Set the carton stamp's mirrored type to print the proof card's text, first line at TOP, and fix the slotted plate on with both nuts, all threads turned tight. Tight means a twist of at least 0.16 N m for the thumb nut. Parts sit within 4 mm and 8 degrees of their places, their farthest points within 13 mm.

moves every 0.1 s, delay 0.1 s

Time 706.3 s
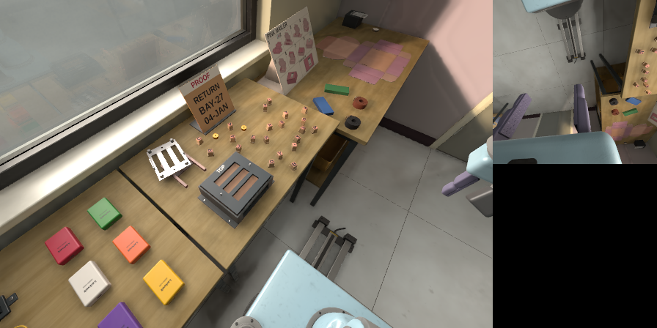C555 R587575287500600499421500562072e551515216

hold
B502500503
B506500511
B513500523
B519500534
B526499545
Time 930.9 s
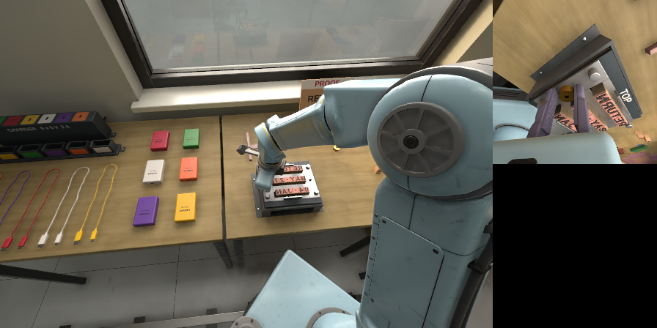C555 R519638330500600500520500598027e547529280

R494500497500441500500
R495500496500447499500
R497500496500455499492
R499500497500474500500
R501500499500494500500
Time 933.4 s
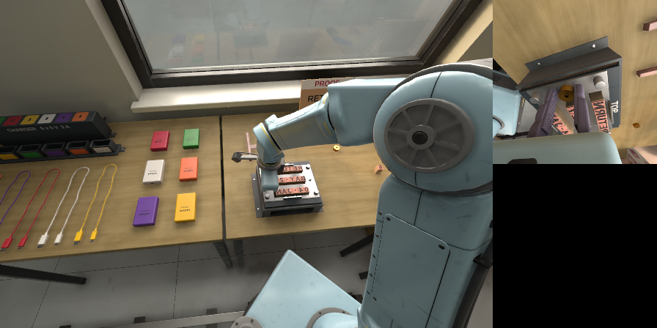C555 R518638330500600500488500599027e548530281

R495500495500446499500
R497500495500455499492e512503505
R498500497500473500500
R501500499500494500500
R502500501500518500492
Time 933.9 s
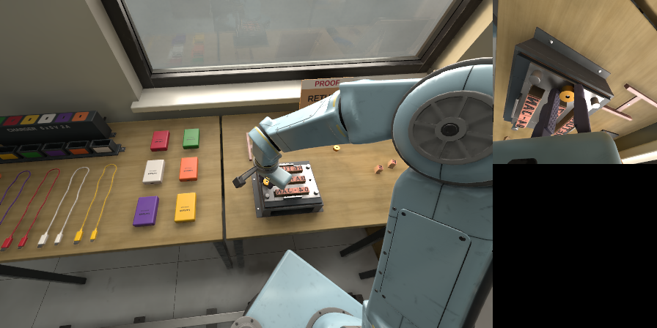C555 R517638328500600500423500564022e554531283

R503500503500537500500
R504500504500550500500
R505500504500557500504
R506500502500559500500
R507500501500558500500
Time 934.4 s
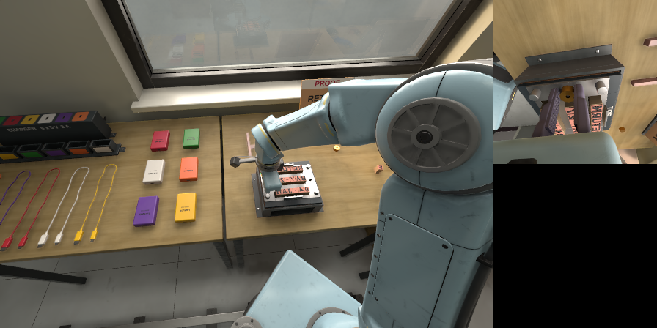C555 R518638330500600500493500600022e549530281

R506500500500554500500e491497494
R505500499500545500510
R504500500501527500505
R501500501501505500500
R499500502500482500500
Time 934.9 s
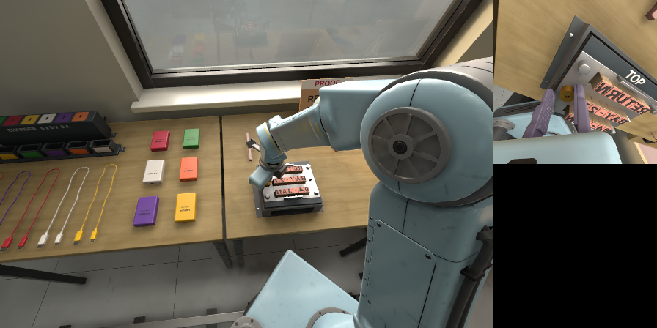C555 R521638330500600500563499577028e544529278

R497500501499463500500
R495500500500451500500
R493500500500444500500
R493500498500441500500
R494500497500442500500
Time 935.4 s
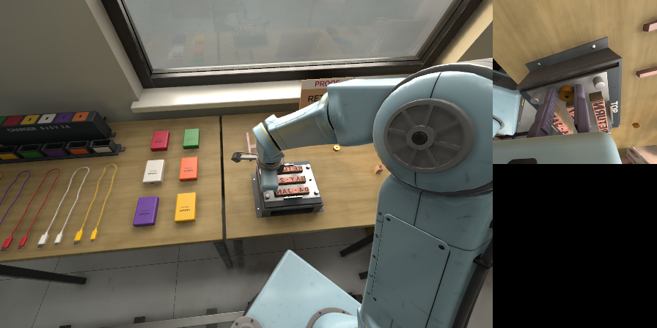C555 R518638330500600500487500599027e548530281

R495500495500447499500
R497501496500456499491e512502505
R499500497500474500500
R501500499500494500500
R501500501500518500494
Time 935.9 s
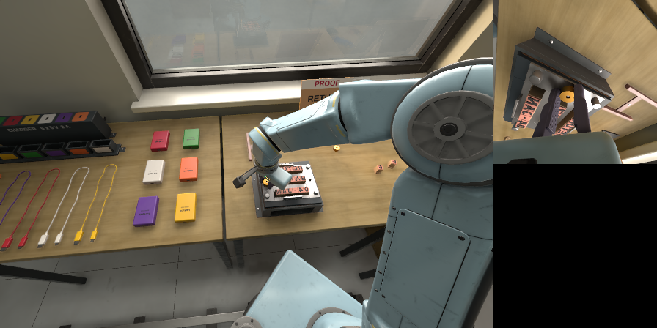C555 R517638328500600500423500564021e554531283

R503500503500537501500
R504500504500550500500
R505500504500558500500
R506499503500560500500
R507499502500559500500e489497493
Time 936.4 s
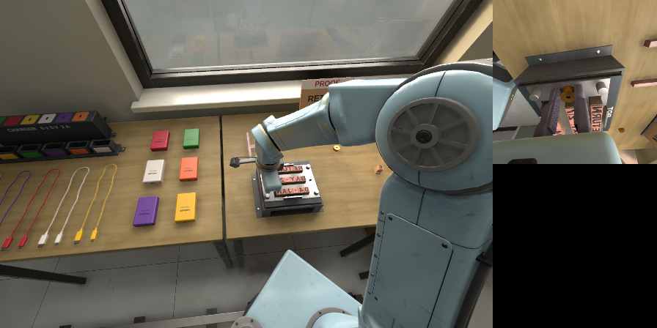C555 R518638330500600500493500600021e549530281

R506499500500553500500e491497494
R506499500500544500510e492498494
R504499500500527500506e495499496
R502499501500506500500
R499500502500482500500
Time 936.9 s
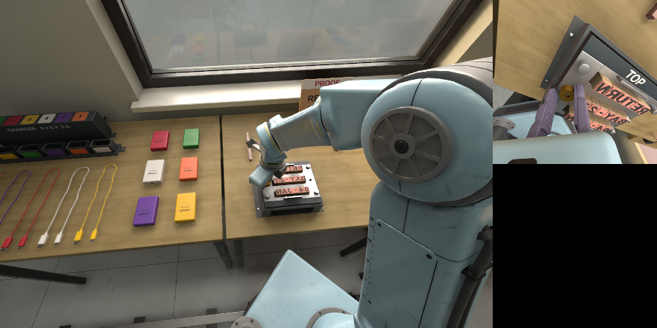C555 R521638330500600500563500578027e544529279

R497501502500463500500
R494501500500450500500
R493500499500444500500
R493500498501441500500
R494500497500441500500
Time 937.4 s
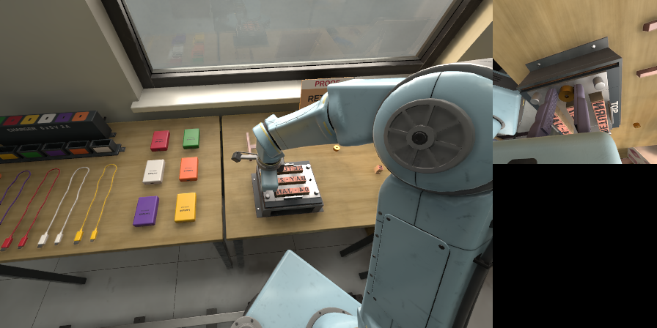C555 R518638330500600500477500597027e550530281

R495500496500446499500
R497500496500456499492e513502505
R499500496500474500500e510501503
R501500498500494500500
R501500501500518500493
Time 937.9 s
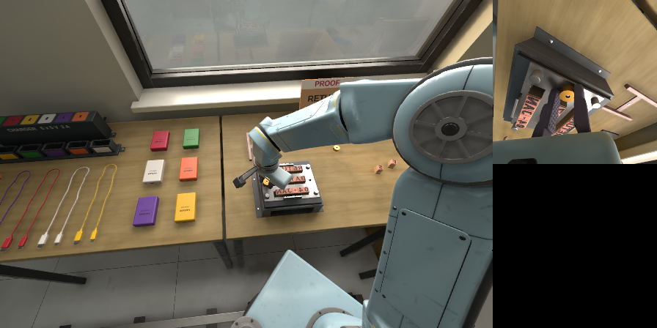C555 R517638328500600500423500564022e554531283

R502500502500537500500
R504500503500550500500
R505500503500556501505
R506500503500559501500
R506500502500558500500
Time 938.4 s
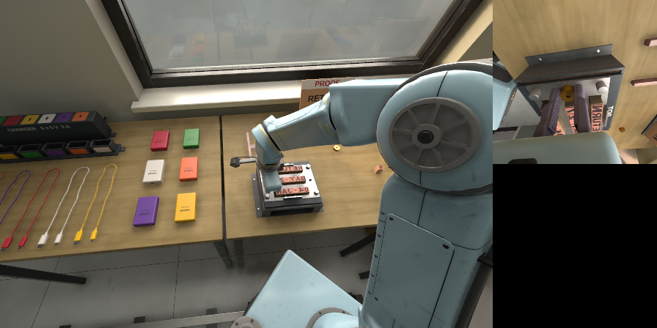C555 R518638330500600500493500600021e549530281

R506500501500553500500e491498494
R505500500500544500510e494498495
R504500501500527500506
R502500501500507500500
R500500501500484500500
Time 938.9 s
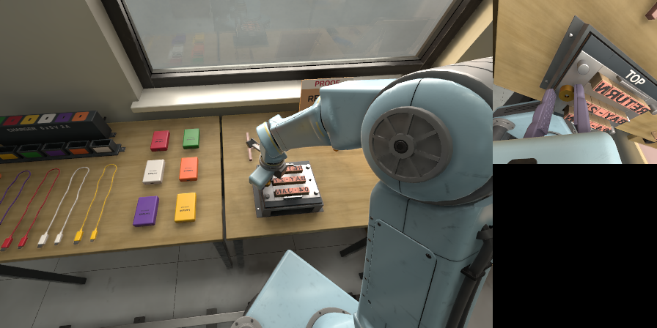C555 R521638330500600500564500577027e544529279

R498500501500467500500
R495500501500457500500
R495500501500451500500
R495500500500449500500
R495500498500449500500
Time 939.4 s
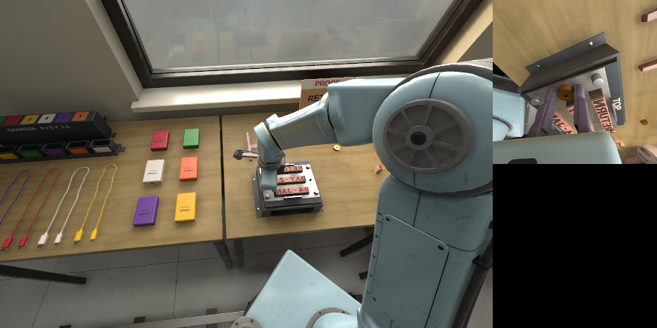C555 R519638330500600500498500600027e548530281

R496500497500453500500
R497500497500460500489
R499500498500477500500
R500500498500496500500
R502500500500520500500e498499499
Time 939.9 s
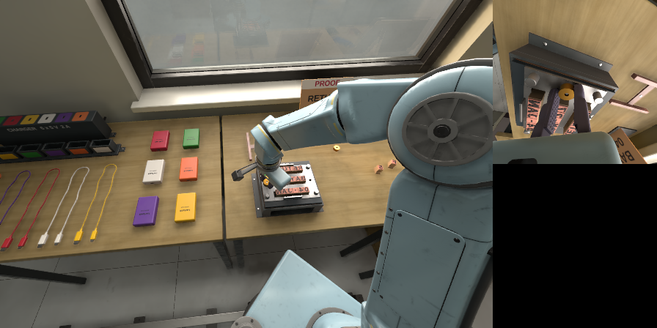C555 R518638329500600500437500578023e553531283

R504500501500539500500
R505500501500551500500
R506500501500556500490
R506500500500556500500
R505500499500550500500
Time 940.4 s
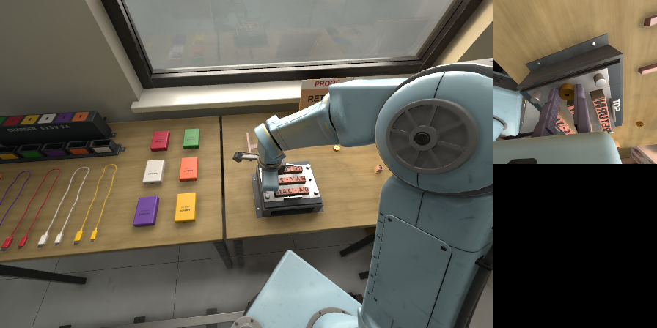C555 R520638330500600500513500599022e548529281

R503500499500530500500
R501500500500511500500
hold
hold
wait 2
R501500501500500500510
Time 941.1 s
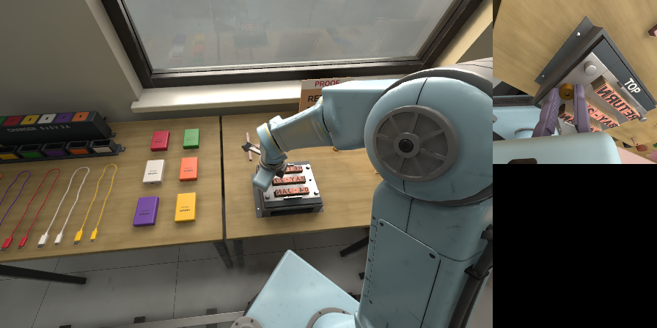C555 R521638329500600500548500588022e545529279

R501500501500500500505
R501500501
R500500501500497500500
R498500501500480500500
R496500501500461500500e512502506
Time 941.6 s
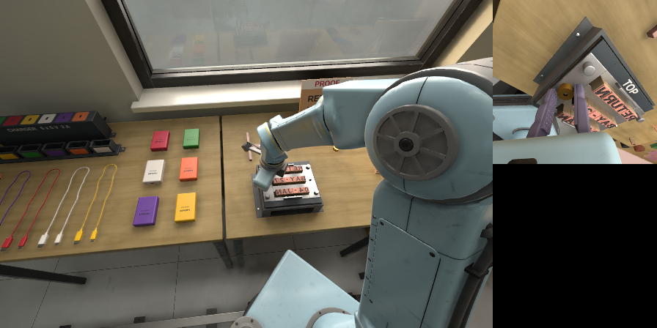C555 R521638330500600500543500591027e545529279

R494500500500449500500e515503508
R494500500500445500500
R493500499500445500500
R495500498500451500489
R498500497500470500500
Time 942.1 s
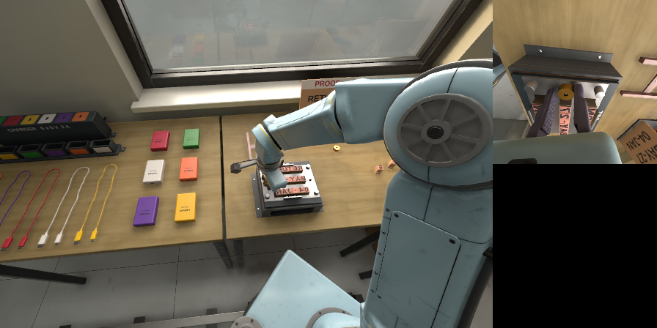C555 R518638330500600500451500587027e552530282

hold
R500500499
R500500500501504500500
R502500501501521500500
R503500502500540500490
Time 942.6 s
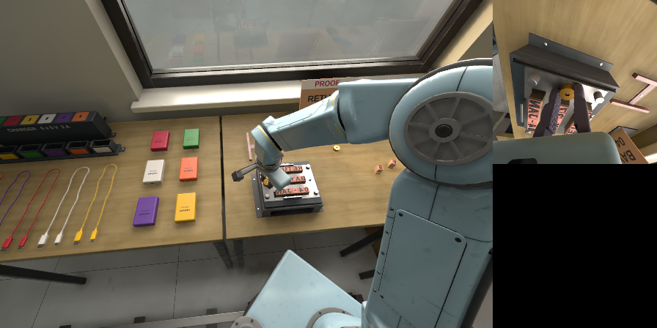C555 R518638329500600500441500581021e553531283

R505500501500552500500
R506500500500556500500e490497494
R506500499500556500500
R506500499500550501500
R503500499500530501490
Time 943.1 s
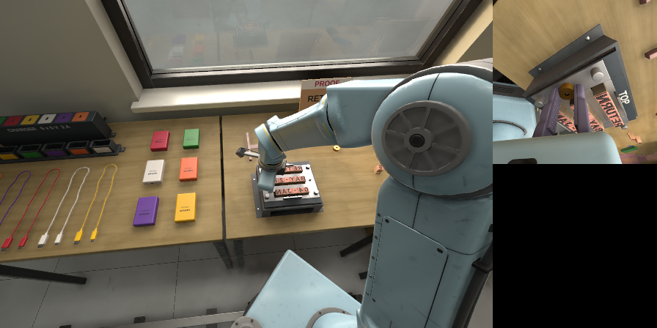C555 R520638330500600500539500592021e546529279

R502500500500511500490
R501500500500503500490
hold
hold
hold
R500500500500501500510
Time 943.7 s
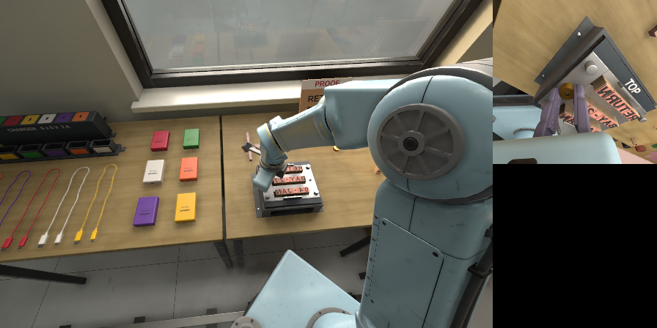C555 R521638329500600500547500588021e546529279

R500500500500501500506
hold
hold
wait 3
R500499501
R500497501
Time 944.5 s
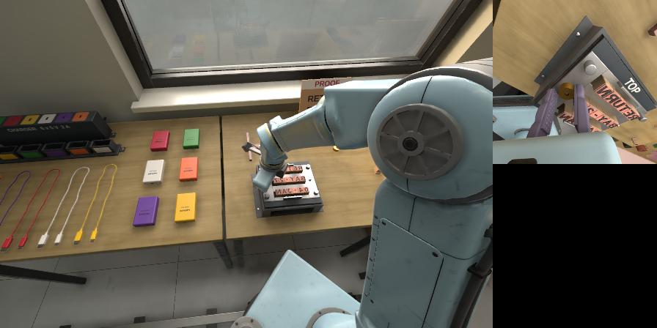C555 R521638329500600500548500588027e546529279

R501492501
R502487501
R506483504500498500500
R512482509500494500500
R523488516500489500500
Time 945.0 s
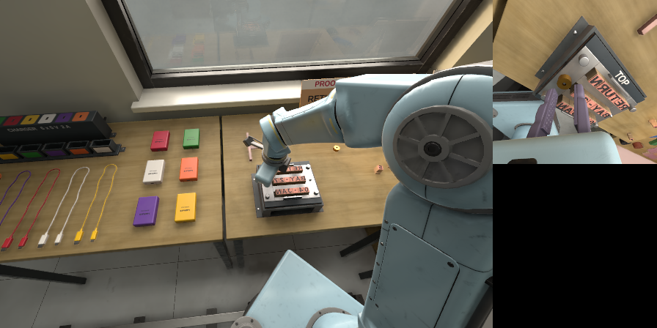C555 R523632331500600500545500589027e547527276

R532496523500485499500
R541500529500481499500
R547500533500478500500
R550500535500477500500
R550501535500476499500
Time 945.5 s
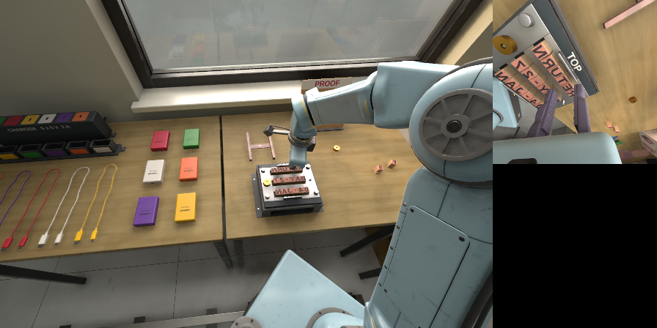C555 R543630346500600500514500599027e558530282

R549501535500476499500
R550501535500476500503
R549501535500476500500e533521520
R548500534501477500500
R549501534501477499500
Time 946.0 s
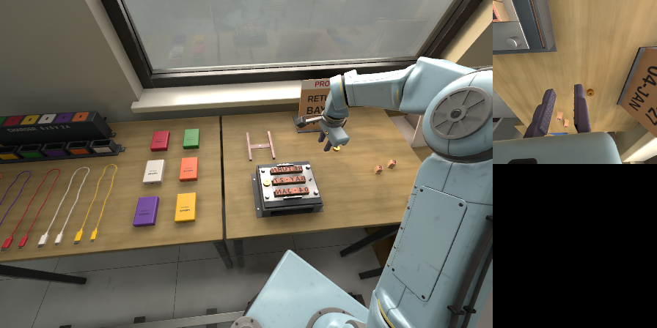C555 R570630365500600500469500595030e574539293

R546505532500478499500
R537514526500482500500
R527525520500487500500
R515534512501492499500
R506537505501496499500
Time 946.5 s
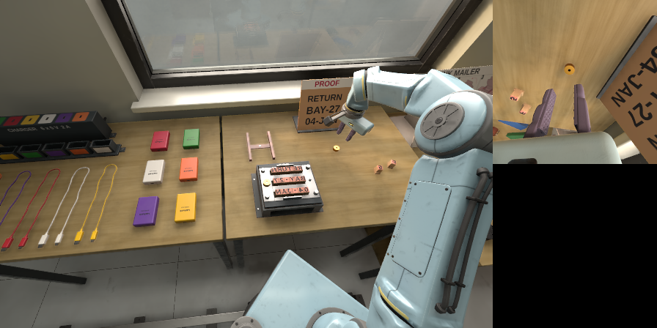C555 R590640379500600500439500580030e588557305

R501529501
R500518500500500500500
R499508499
hold
R500500500
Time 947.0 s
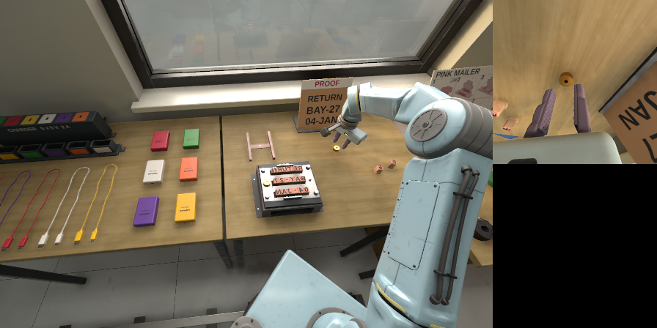C555 R591649380500600500438500579030e589561307

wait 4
R500503501
R500506501
R500510501
R500513500
R500513499
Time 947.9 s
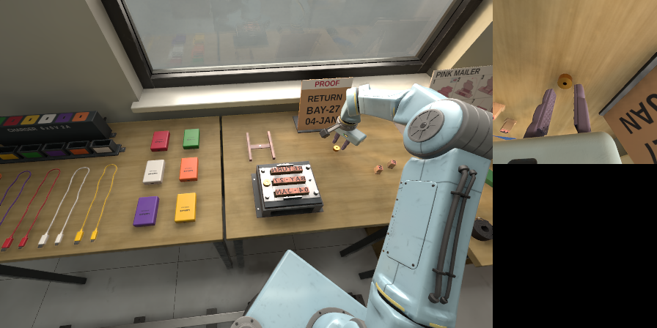C555 R591651380500600500438500579030e589562308

R500510499500500500486
R501505499
R501502498
hold
hold
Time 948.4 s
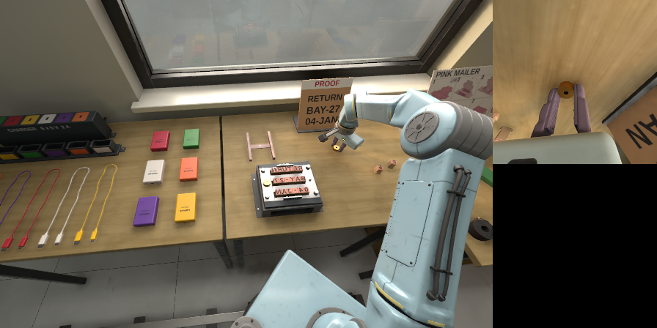C555 R591655379500600500439500579023e589564309

hold
R500494500500500500490
R500485499
R497471497e500485490
R494461493500499500500
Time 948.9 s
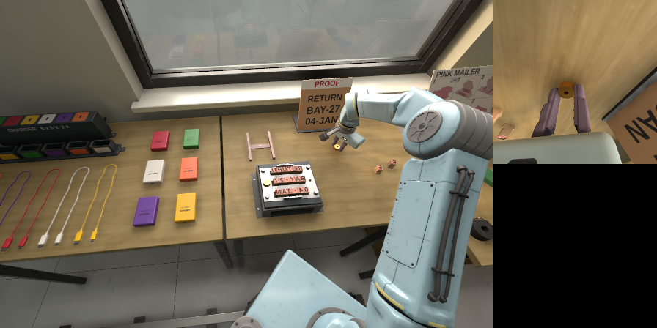C555 R591652379500600500438500579022e589562308

R487456484500498500500
R478455474500496500500
R470466464499495500500
R464479458499494500500
R460490454499494500500
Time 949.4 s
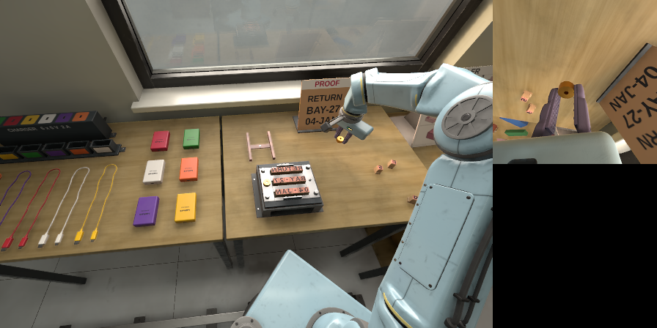C555 R582631368500600500434500575022e584544295

R460496453499494500500
R460500453499494500500
R462500455499494500500
R466500460499494500500
R474500470500495500500e490490483
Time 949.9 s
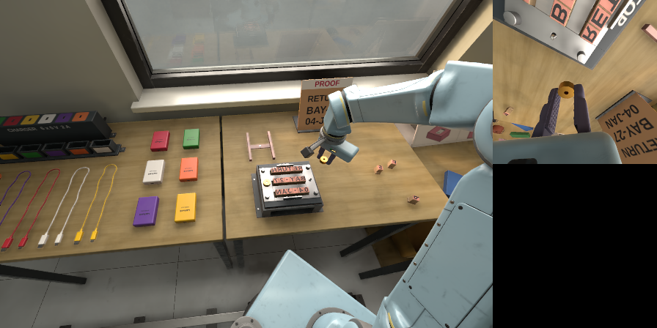C555 R561629343501600499426501568022e574529279

R483504481e496495492
R492506491499499500500e498500500
R497505498
hold
hold
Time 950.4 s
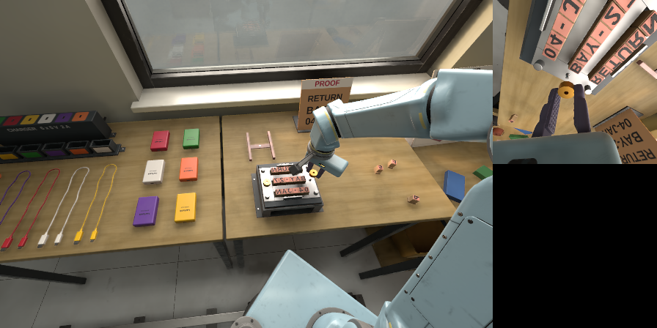C555 R552630333502600499423502564022e571527275

hold
R500501500
hold
R500500500
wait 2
R500504499501500500500
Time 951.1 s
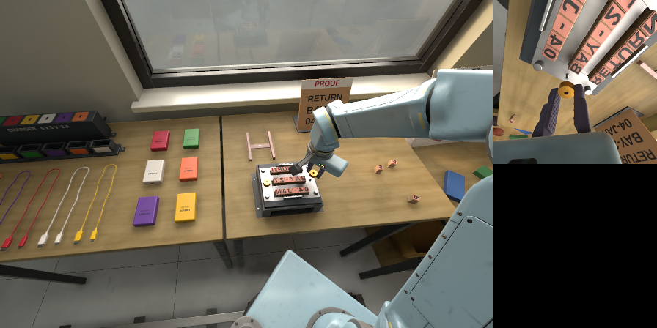C555 R552630333501600499423502564022e571527275

R500509498502500501500
R500511498
R500509499
R500506500
R500504500
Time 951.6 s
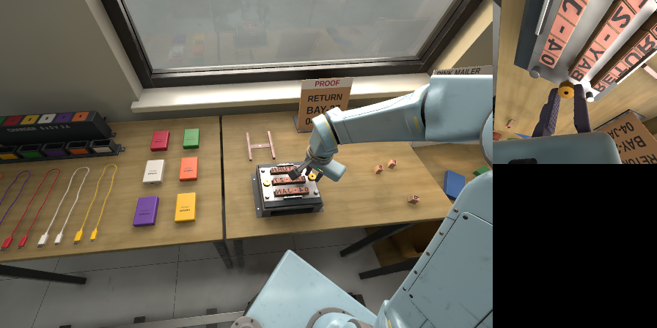C555 R553635333501600500423500564022e571528277

R500503500
R500503500
R501503500
R500503500
R500502500
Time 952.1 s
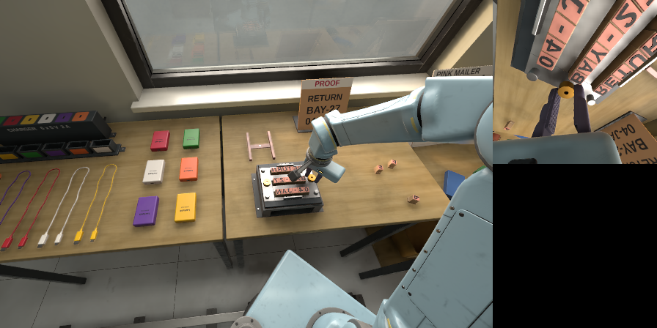C555 R553637333501600501423500564022e571528278

hold
hold
R500501499
R501501500500503500500
R502502500500519500500
R504502501501537500500
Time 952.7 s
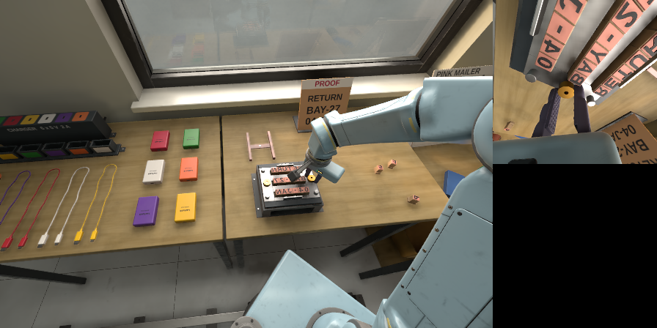C555 R553637333501600500424500565022e571529278

R505502500500549500500
R506502499500557500500
R506501498500559501500
R506501497500559501500e490498498
R505501496500554500500e491498498
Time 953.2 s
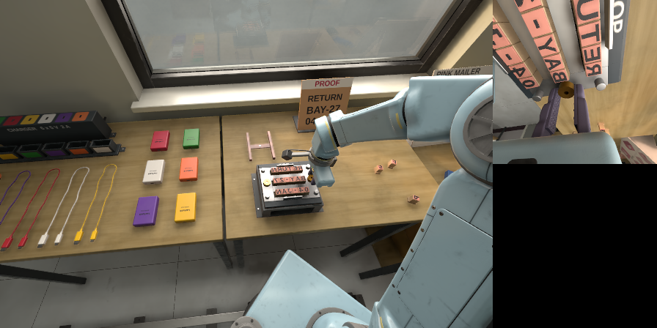C555 R555637333501600500503500600022e564527278

R504501496500546500500
R503501497500528500500
hold
R501501499
hold
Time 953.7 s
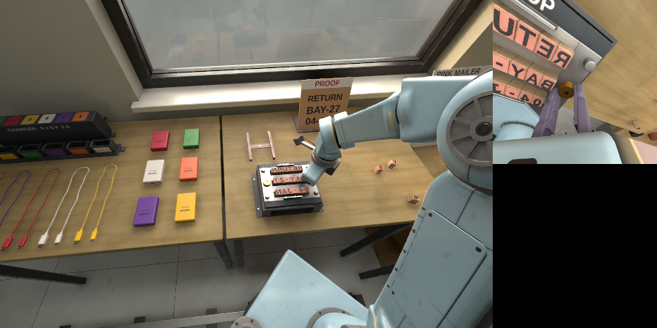C555 R557637332501600499563500577022e560527277

R501501499500500500510
R501501500500500500505
R502501501500497500500
R499501502500482500500
R497501503500464500500
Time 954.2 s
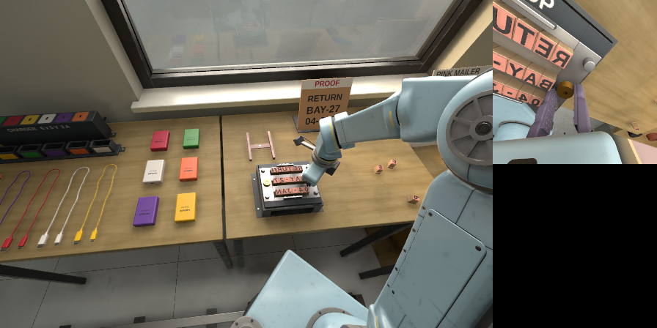C555 R557637332501600499560500580027e561527277

R495501504500450500500
R494501503500444500500
R493501501500441500500
R493501500500442500500
R494501499500447500500
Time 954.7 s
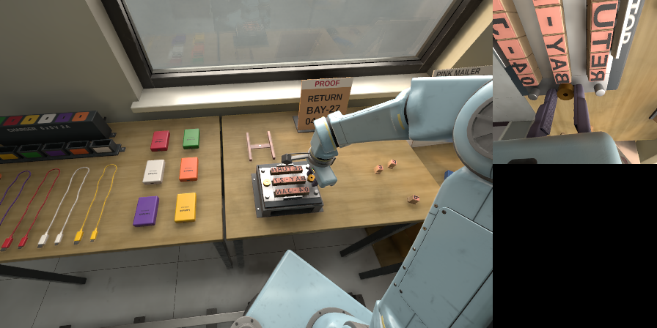C555 R554638334500600500466500594027e566528279

R495501498500456500491
R498500498500473500500
R501500499500493500500
R503500500500518500500e499500499
R504500501500537500492
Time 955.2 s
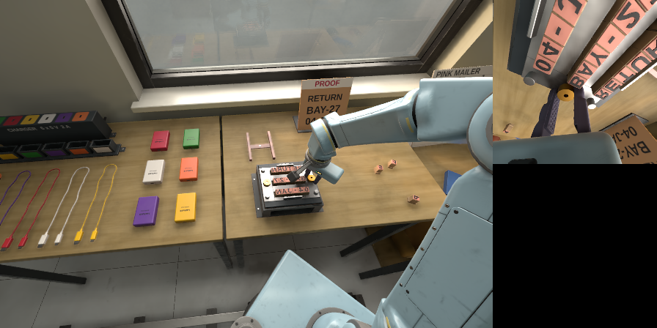C555 R553638333500600500426500567023e571529279

R505500501500550500500
R506500500500557500500
R507500499500560501500
R506500497500559501500
R505499496500553500500
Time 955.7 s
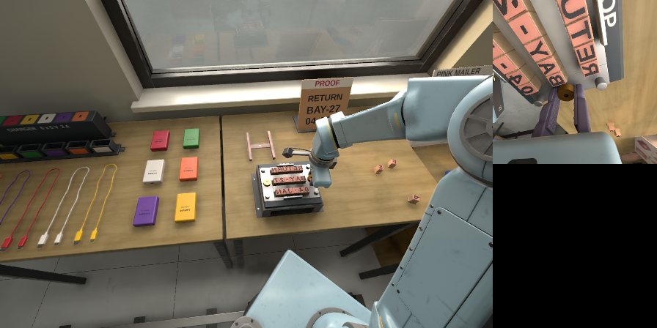C555 R556638333500600500525500597022e563528278

R504499496500545500510e492497497
R503499498500527500504
R502499500500507500500
R499500502500483500500
R498501503500463500500
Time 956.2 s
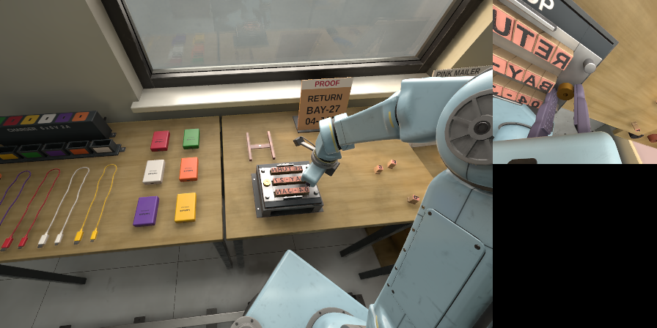C555 R557638332500600500560500580026e561527278

R496500503500450500500
R494500503500443500500
R493500502500442499500
R493500500500442499500
R493500499500447500500
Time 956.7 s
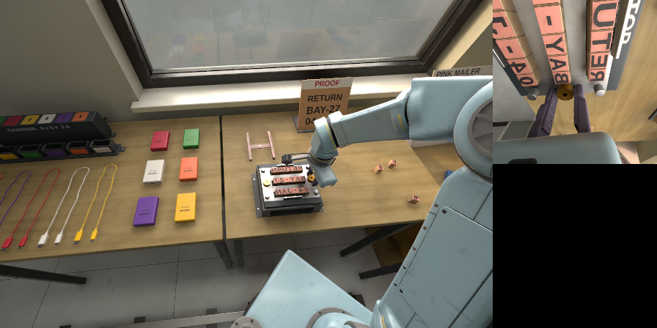C555 R554638334500600500456500590026e568529279

R495501498500456500492
R498500498500474500500
R501500498500495500500
R503499500500518500500
R504499501500537500492e494499499
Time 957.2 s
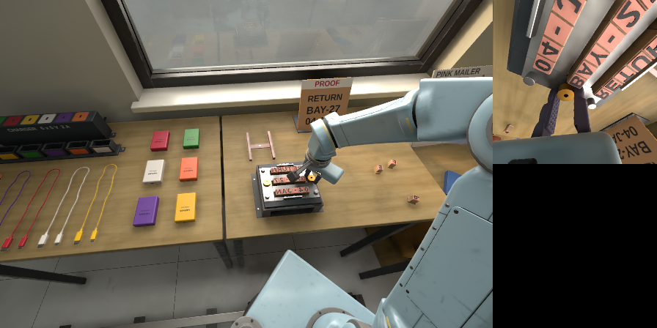C555 R553638333500600500426500567022e571529279

R505499501500550500500
R506499500500556500500
R506499498500560500504
R506499497500558501500
R505499496500554501500
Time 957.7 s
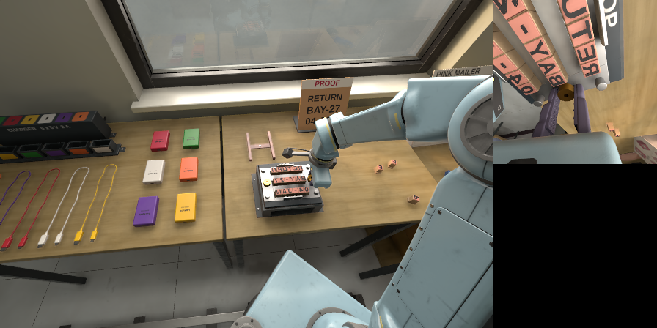C555 R555638333500600500515500599022e565528278

R504499496500545500510
R503499498500527500505
R501500500500506500500
R500500502500482500500
R497500503500463500500
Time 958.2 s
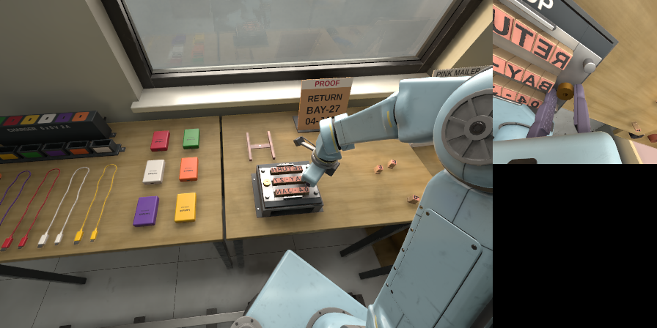C555 R557638332500600500560500580027e560527278

R495500504500450500500e515502503
R494500503500444500500e517503504
R494500501500441500500e516503503
R493500500500441499500e514503502
R493500499500447499500
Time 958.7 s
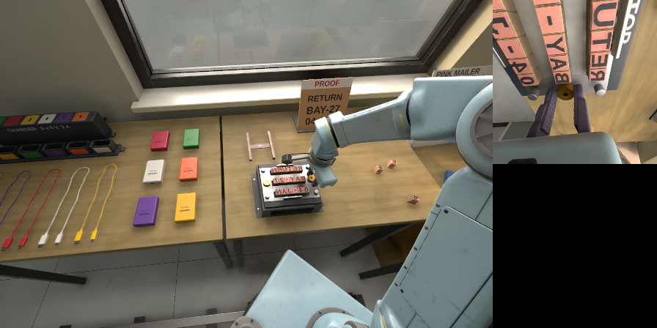C555 R554638334500600500466500594027e567528279

R495500498500455500491
R498500498500474500500
R501500499500495500500
R502500500500518500500
R504500501500536500500
